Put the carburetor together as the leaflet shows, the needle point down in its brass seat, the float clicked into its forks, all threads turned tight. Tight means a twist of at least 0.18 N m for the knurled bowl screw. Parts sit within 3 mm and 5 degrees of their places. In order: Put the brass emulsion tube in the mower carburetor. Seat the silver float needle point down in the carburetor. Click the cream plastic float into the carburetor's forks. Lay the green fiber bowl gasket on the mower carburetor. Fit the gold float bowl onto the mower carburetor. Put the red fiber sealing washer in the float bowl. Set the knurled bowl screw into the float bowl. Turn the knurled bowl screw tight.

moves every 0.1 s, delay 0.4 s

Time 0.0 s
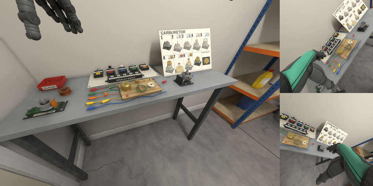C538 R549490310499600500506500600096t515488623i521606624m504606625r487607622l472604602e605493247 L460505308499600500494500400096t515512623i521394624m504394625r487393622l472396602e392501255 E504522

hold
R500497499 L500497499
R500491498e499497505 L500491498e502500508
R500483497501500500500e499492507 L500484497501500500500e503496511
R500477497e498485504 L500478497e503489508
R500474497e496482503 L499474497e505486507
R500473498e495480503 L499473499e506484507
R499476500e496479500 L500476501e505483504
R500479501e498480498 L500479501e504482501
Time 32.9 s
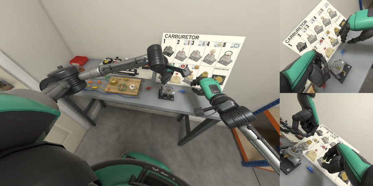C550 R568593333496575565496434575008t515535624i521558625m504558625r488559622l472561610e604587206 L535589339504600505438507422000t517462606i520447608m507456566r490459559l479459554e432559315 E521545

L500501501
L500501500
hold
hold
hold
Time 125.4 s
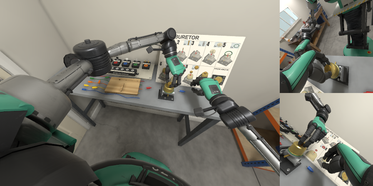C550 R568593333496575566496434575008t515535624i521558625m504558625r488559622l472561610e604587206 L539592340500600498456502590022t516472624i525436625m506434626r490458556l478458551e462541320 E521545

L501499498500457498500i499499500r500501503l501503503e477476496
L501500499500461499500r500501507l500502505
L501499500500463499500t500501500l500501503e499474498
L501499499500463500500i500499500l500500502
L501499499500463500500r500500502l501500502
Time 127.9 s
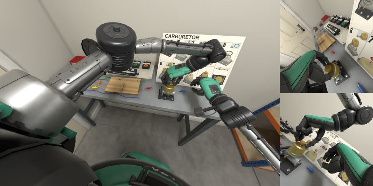C550 R568593333496575566496434575008t515535624i521558625m504558625r488559622l472561610e604587206 L540592340498600500596502472030t515475624i524431625m506431626r490460566l479461560e485530312 E521545

L500499499500518500500t500502500i500504500m500499500
L501499499500534500500t499500500i499500500m500501500
L501500500500550500500t500493499i499503499m500505499r500500499l500500499e468480511
L500500499500558500500t501487497i499506498m500508498r500500497l500500497
L500499498500559500500t502483495i499508497m500509496l501500497
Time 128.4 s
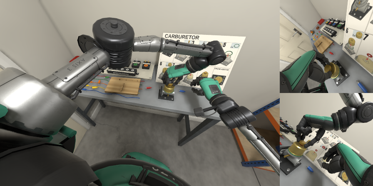C550 R568593333496575566496434575008t515535624i521558625m504558625r488559622l472561610e604587206 L540592340498600501592502460021t515472624i524436625m506435625r490460566l479461560e484528313 E521545

L500498499500558500500t501484495r500500497
L500498499500558500500t500484495i499508498m499510496r500500497l501499498
L500498499500559500500r500500497l501500498e448498503
L500498499500558500500r500500497l500500498
L499498499500552499500m500509497r500500497l500500498e460500498
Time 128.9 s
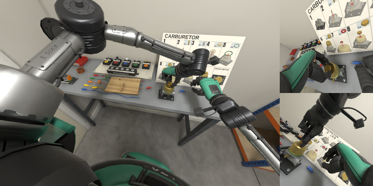C550 R568593333496575566496434575008t515535624i521558625m504558625r488559622l472561610e604587206 L540592340499600502520502402018t516470624i524437625m506436625r490460563l479461557e466519318 E521545

L499498500500546499500
L499498500499542500500r500499497l500499498
L500498500499538500500
L500498500499535499500
L500498500499534499500t499484495r499499499l500499499e496528503
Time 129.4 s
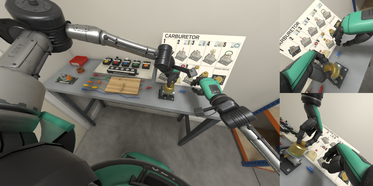C550 R568592333496575566496434575008t515535624i521558625m504558625r488559622l472561610e604586206 L540592339501600502427501432018t516470624i524438625m506437626r490460559l479460554e441518319 E521545

L500499500500538500500e502543504
L499499501500542500500e510548503
L498500501500545500500m500509496r500498499l500499499
L499500501500551500500
L499500501500557500500
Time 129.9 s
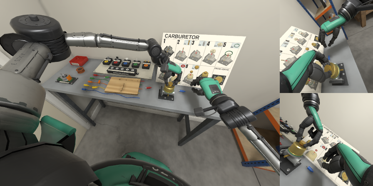C550 R568593333496575566496434575008t515535624i521558625m504558625r488559622l472561610e604586206 L540592339501600500401501487018t516470624i524438625m506437626r490459557l479459552e435525319 E521545

L499500501500559500500
L499500501500554500500e565493493
L500499500501533501500
L500499500501512501500
hold
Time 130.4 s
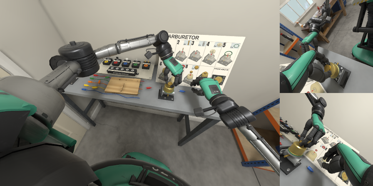C550 R568593333496575566496434575008t515535624i521558625m504558625r488559622l472561610e604587206 L539592340502600498436502576018t515469624i524438625m506436626r490457556l478458551e450542321 E521545

hold
L499499500501498500500t500489497i499505498m500507497
L499499500501496500500t500497499i500502499m500502499
L499499500500491500500t500501500i500499500m500499500
L499499500500482500500t500501500i500498500m500499500
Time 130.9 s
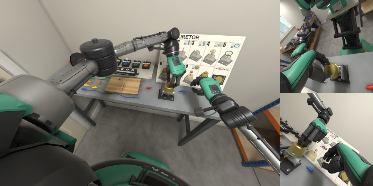C550 R568593333496575566496434575008t515535624i521558625m504558625r488559622l472561610e604587206 L539592340501600498471502596018t515470624i524438625m506436626r490457556l478458551e468540319 E521545

L499499500500465500500t501502500i500498500m500498500e459500507
L500499500500450500500t501502500i500497500m500498500
L499499499500443500500t501504500i500495500m500496499r500501502l500501501
L500499499500443500500t500503500i499495500r500502504l500502504e450483498
L501498499500450499500i499497500r500503505l501503504
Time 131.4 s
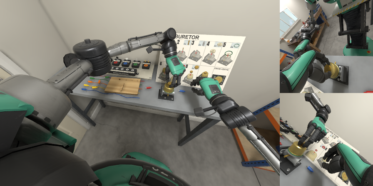C550 R568593333496575566496434575008t515535624i521558625m504558625r488559622l472561610e604587206 L539592340501600499451501587022t514472624i524436625m506434626r490457556l478458551e462541320 E521545

L501498498500457498500m501500500r500501506l501502505e476475496
L501499498501461499500i500501500m500501500
L501499499500462499500r500499504e496472497
L501500499500463500500r500500502l500500502
L501499499500464500500r500500502
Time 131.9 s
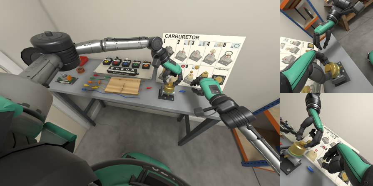C550 R568593333496575566496434575008t515535624i521558625m504558625r488559622l472561610e604587206 L539592340501600500400501509030t515475624i524430625m506430625r490460560l478461554e437535320 E521545

L501500500500460500500r500501501l500500502
L502500500500454500500r500501501e524494503
L502500500500448500500
L502499501500444500500e547497502
L501500501500441500500
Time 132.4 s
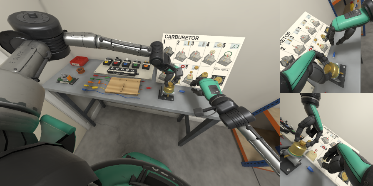C550 R568593334496575566496434575008t515535624i521558625m504558625r488559622l472561610e604587206 L540592339501600501413501450030t515476624i524431625m506431625r490459565l478461558e435524319 E521545

L501500500501440501500
L500501499500439501500e555512493
L500500500499439501500
L499500500499440501500e548512486
L499501499499440501500e546505482
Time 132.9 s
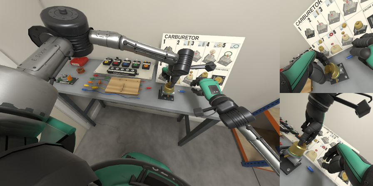C550 R568593334496575566496434575008t515535624i521558625m504558625r488559622l472561610e604587206 L540592340501600501502501400030t515476624i524431625m506431625r490460566l478461559e454523321 E521545

L500500499500448501500
L500500499500470500500
hold
hold
hold
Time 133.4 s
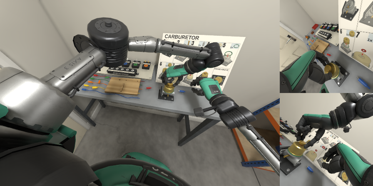C550 R568593334496575566496434575008t515535624i521558625m504558625r488559622l472561610e604587206 L540592340499600501586502448030t515476624i524431625m506431625r490460566l478461559e480528315 E521545

L500500499500502500500t500497500i500504500m500503500
L501500500500503500500t500496500i500505500m500505500
L500500500500503500500t500496500i500505500
L500500500500505500500t500496500i500505500m500505500e499496501
L500499499500510500500t500496500i500505500m500505500e497488501
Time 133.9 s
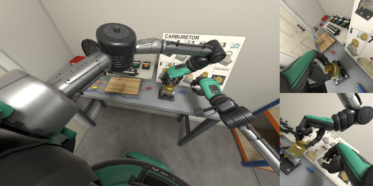C550 R568593333496575566496434575008t515535624i521558625m504558625r488559622l472561610e604587206 L540592340498600501596502472029t515476624i524431625m506431625r490460566l478461559e485530312 E521545

L500499499500518500500t500498500i500501500m500501500
L501499500500535500500t500492498i499504498m500503498r500499498l501500499
L501500500500550500500t500485495i498507497m500506496r500500497l501500497e468480511
L500499499500557500500t501484495i498509497m500508496r500500497
L500498499500559500500i499509497m500509496r500500497l501500497
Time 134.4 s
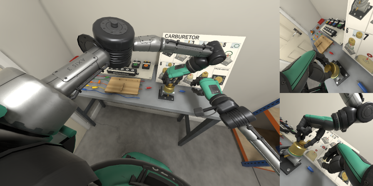C550 R568593333496575566496434575008t515535624i521558625m504558625r488559622l472561610e604587206 L540592340498600501592502460020t516472625i524437626m506436626r490460566l478461559e484528313 E521545

L500498499500559500500m500509497r500500497l501499498
L500498499500558500500r500500497l501499498
L500498499500559500500t501484495r500500497l500500498e447498503
L500498499500558500500
L500498499500552499500r500499497l500500498e462502498
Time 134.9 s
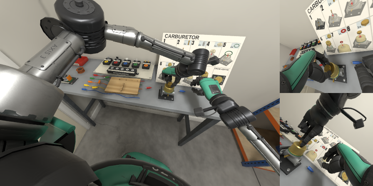C550 R568593333496575566496434575008t515535624i521558625m504558625r488559622l472561610e604587206 L540592340499600501520502402018t515470624i524437625m506436625r490460562l479461556e466519318 E521545

L499498499500546499500
L499498500500542500500
L500498500499538500500r499499499l500499499
L500498500499535499500
L500498500499535499500e496527503
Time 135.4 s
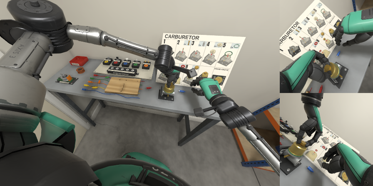C550 R568593333496575566496434575008t515535624i521558625m504558625r488559622l472561610e604586206 L540592339500600501427501432018t515470624i524438625m506436625r491459558l479460553e441518319 E521545

L500498500500538500500r500499499l500499499e501542504
L499499500500542500500e510549503
L498499501500545500500
L499500501500551500500
L499500501500556500500
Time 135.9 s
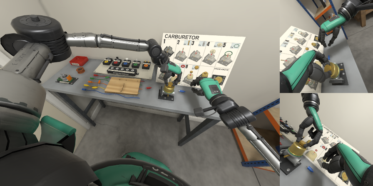C550 R568593333496575566496434575008t515535624i521558625m504558625r488559622l472561610e604587206 L540592339501600500400501495018t515470624i524437625m506436625r490458557l479459551e435526319 E521545

L499500500500559500500
L499500500500554500500e564493493
L499499500500533500500
hold
hold
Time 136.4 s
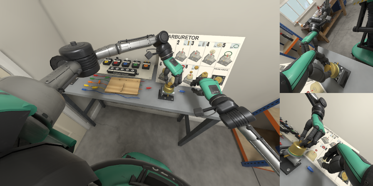C550 R568593334496575566496434575008t515535624i521558625m504558625r488559622l472561610e604587206 L539592340501600499435502576018t515469624i524437625m506436625r490458556l478459551e450542321 E521545

hold
hold
Lt502489497i499506499m500506498
L499499500500497501500t500497499i500502499m500502499
L499499500500490500500t500501500i500499500m500499500
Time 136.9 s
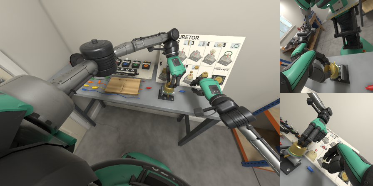C550 R568593333496575566496434575008t515535624i521558625m504558625r488559622l472561610e604587206 L539592340501600498470502595018t515470624i524438625m506436625r490458556l478459551e468540319 E521545

L499499500501482500500t500501500i500498500m500499500
L499499500501466500500t500501500i500498500m500498500e455500506
L499499500500450500500t500502500i500497500m500498500
L499499499500443500500t501503500i500497500m500497500e439493501
L500499499500443499500i500497500e447483497
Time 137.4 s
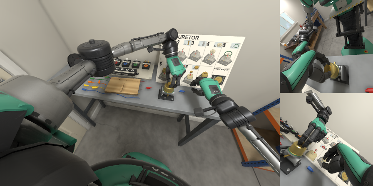C550 R568593333496575566496434575008t515535624i521558625m504558625r488559622l472561610e604587206 L539592340501600498461502592021t514471624i524437625m506435625r490458556l478459551e466541319 E521545

L501498499500449498500i500499500
L502498499500456498500r500501501l500501501e477475496
L502500498500461499500i499499500r500503503l501503503
L501499499500463500500t500501500r500501506l500502505e498474498
L500499499500463500500r500501505
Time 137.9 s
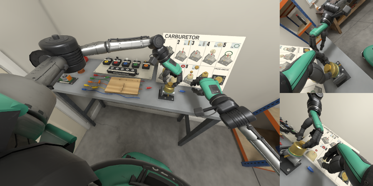C550 R568593333496575566496434575008t515535624i521558625m504558625r488559622l472561610e604587206 L539592340500600500403501525028t515474624i524432625m506431626r490458556l478459551e440537321 E521545

L501499499500463500500l500500502
L501499500500460500500r500500502l500499503e515490501
L501500500500454500500r500500502
L502499500501448499500r500500502
L502501500500444500500r500500502l501500501e546501503
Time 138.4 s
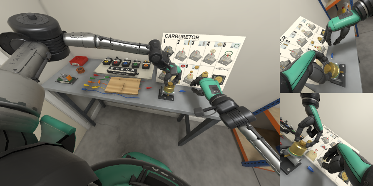C550 R568593333496575566496434575008t515535624i521558625m504558625r488559622l472561610e604587206 L539592339501600501410501456029t515475624i524431625m506431626r490460562l478461556e434525319 E521545

L502500501500441500500r500500502
L501501501500440501500e556504496
L500500500500440501500r500500501l500501501
L499500499500440501500
L499501498499440501500e549513486
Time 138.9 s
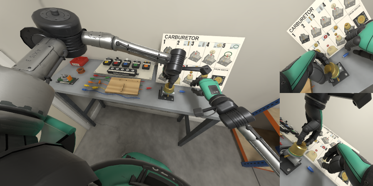C550 R568593334496575566496434575008t515535624i521558625m504558625r488559622l472561610e604587206 L540592340501600501470501405029t515475624i524431625m506431626r490460564l478460558e449523321 E521545

L500501499498440501500
L500500500499447500500e536511484
L499500499499470500500
L499499499500490500500
hold
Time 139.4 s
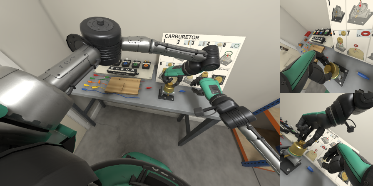C550 R568593333496575566496434575008t515535624i521558625m504558625r488559622l472561610e604586206 L540592340499600502579502439029t515475624i524431625m506431626r490460566l478461559e475528317 E521545

hold
Lt500497500i500503500m500505499
Lt500496500i500504500
Li500504500m500505500
Lt500497500i500504500m500504500
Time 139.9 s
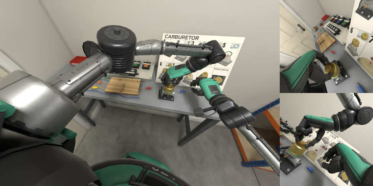C550 R568593334496575566496434575008t515535624i521558625m504558625r488559622l472561610e604587206 L540592340499600501596502473029t515475624i524431625m506431626r490460566l478461559e485531313 E521545

Lt500500501i500504500m500499500
Lt500499500i500501500m500501500
Lt502483495i499507498m499509497r500499499l501500499
Lt503473490i498511496m499514495r500500497l501500497
L500500500500503500500t502475491i498511496
L500500500500510500500t502474490i498512495m500512494r500500497l501500497e497491502
L500499500500519500500t502475491r500500497l501499497
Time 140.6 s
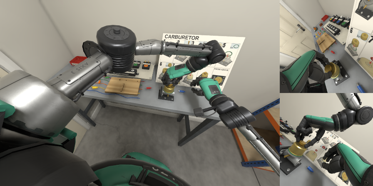C550 R568593334496575566496434575008t515535624i521558625m504558625r488559622l472561610e604587206 L540592340499600500596502473022t515473625i524436626m506435625r490460566l478461559e485531313 E521545

L500499500500533500500t502476491i499512496r500500497e483480507
L500499500500544500500r500500497l500500498
L500499499500548500500t503474489i498513496m499513494r500500497l500500498
L501499499500548500500t503470487i497514495m499515493l500500498
L501499500500548500500t504468486i497516494m499516492r499499498l500499498
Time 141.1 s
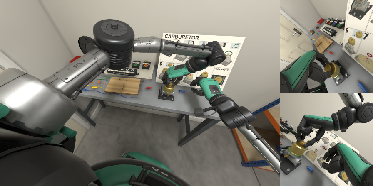C550 R568593333496575566496434575008t515535624i521558625m504558625r488559622l472561610e604587206 L540592340498600501591502459017t515470624i523437625m506437625r490460562l479461555e483528313 E521545

L500499500500549500500
L500498500500549500500t503469486l500499499
L500498500500548499500t503470487m501515493r500499499l500499499e455497503
L499498500500548499500
L499498500500548500500t503472488i498514495m501514494r500498499e461499498
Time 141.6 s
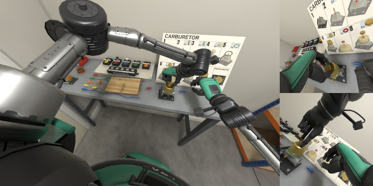C550 R568593333496575566496434575008t515535624i521558625m504558625r488559622l472561610e604587206 L540592340499600501528502404017t515469624i523437625m505437625r490460558l479460552e466520318 E521545

L499498501500547500500t502476491i498512496m500512495l500499500
L499499501500545499500t502474489i498514495m499513494
L500499501500540499500t501474490i498513495
L500498502500536500500t500475490
L500498502499535500500t500476491m500512495
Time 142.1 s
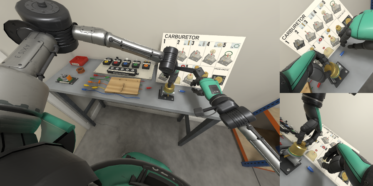C550 R568593333496575566496434575008t515535624i521558625m504558625r488559622l472561610e604587206 L540593339500600501442501419017t515469624i524437625m506437625r490458556l478459551e443519319 E521545

L501499502499536500500t499476491e498535504
L500499502499538500500t498473489i498515495m500512494e504546504
L500499502499541500500
L500500501499546500500t496473489
L500500500499549500500t494473489i498517494m500511495
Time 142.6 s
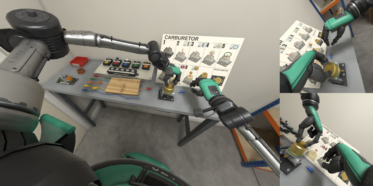C550 R568594334496575566496434575008t515535624i521558625m504558625r488559622l472561610e604587206 L539593340501600501402501479017t518469624i523436625m506438625r490457556l478458551e435524319 E521545

L501500498499550500500t493475489i497519493
L500500498499550500500e556502498
L500500497499550500500
L499499497500537500500t490476489e546494493
L499499497500518501500t488475489i499520493
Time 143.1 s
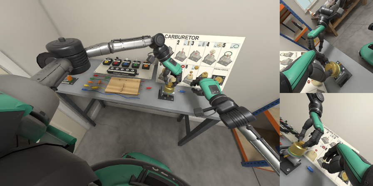C550 R568593334496575566496434575008t515535624i521558625m504558625r488559622l472561610e604587206 L540592341501600500416501554016t521467623i524434626m505440624r490457556l478458551e446540321 E521545

L498499498t487473488m501508496
Lt486473488
Lt488474489i498518494m500507497
L497499498500500500500t494488496i499509497m500503498
L497499498500499500500t501500500i499500500m499500500
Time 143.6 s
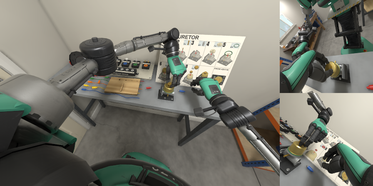C550 R568593333496575566496434575008t515535624i521558625m504558625r488559622l472561610e603587206 L540592340501600498469502595014t524468623i522434625m505442624r490457556l478458551e468539318 E521545

L498499498500494500500t500501500i500499500m500499500
L498499499500488500500t499501500i500498500m501498500
L497499500501474501500t499501500i500498500m501498500
L497500500501457501500t500502500i500497500m500497500e448498508
L497500500500447500500t500503500m500497499
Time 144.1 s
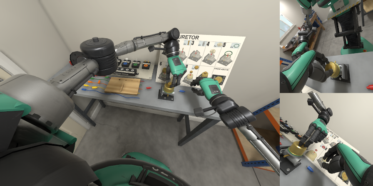C550 R568593333496575566496434575008t515535624i521558625m504558625r488559622l472561610e604587206 L540592340501600498469502595016t524468623i523434625m505441624r490457556l478458551e468539319 E521545

L498499499500444499500i500499500e441488499
L499499499500447499500i500501500e455479497
L500498498500453498500
L500499498500458499500m500501500e480470495
L501499498500461499500
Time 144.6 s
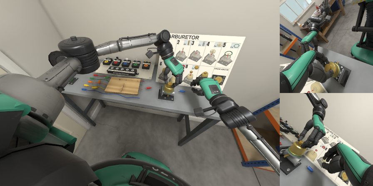C550 R568593333496575566496434575008t515535624i521558625m504558625r488559622l472561610e604587206 L540592341500600499422500562024t524472624i523430625m505436625r490457556l478458551e449539321 E521545

L500499498500463499500t496501500i501500500m500497501r500502504l500500503e497479497
L500500497500464499500t494502501m501496501r500501504l501502505e500498500
L500500498500459500500t493502501m501496501r500500505l501503506e505515503
L500500500500452500500r500501505l500501503
L501498500501447499500r500501505l500500502
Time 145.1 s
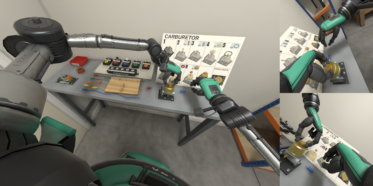C550 R568593334496575566496434575008t515535624i521558625m504558625r488559622l472561610e604587206 L539592341500600500402500482025t524473624i523431625m505436624r490457556l478458551e435525319 E521545

L501499498501444500500t499500500r500501503l500500502
L501500498500443500500t499500500r500500502e549502502
L501500499500444500500e553498498
L500500499500458501500
L500500498500480502500l501501501
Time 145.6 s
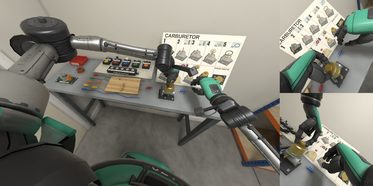C550 R568592333496575566496434575008t515535624i521558625m504558625r488559622l472561610e604586206 L539592339501600501445501417029t516475625i524431625m506431625r490460564l478460557e440527320 E521545

L499500499500495501500
hold
hold
hold
Lt500496500i500504500m500502501
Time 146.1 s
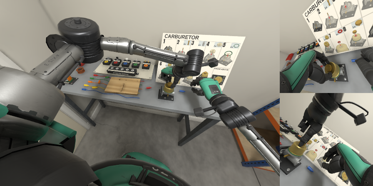C550 R568593333496575566496434575008t515535624i521558625m504558625r488559622l472561610e604587206 L539592339500600502521502402029t515476625i524431625m506431625r490460566l478461559e460528320 E521545

Lt500494500i500505500m500504501
Li500505500m500505500
Lt500495500i500501500m500506500
Lt500498499i500502499m500501499
Lt501483494i499510497m500507497r500500498l500499499
